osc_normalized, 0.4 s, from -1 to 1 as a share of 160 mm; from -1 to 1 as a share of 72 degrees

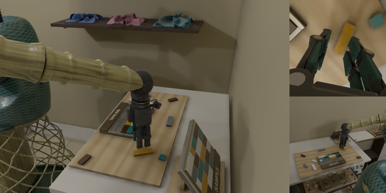R 722 -285 70, -1 0 -100, 42 -91 -1, 36. Base. Camera 835 -987 617, -12 88 -46, 99 13 -2

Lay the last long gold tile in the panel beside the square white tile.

[0.034, -0.066, -0.049, 0.004, 0.003, -0.065, 0.36, 0.000, 0.000, 0.000]
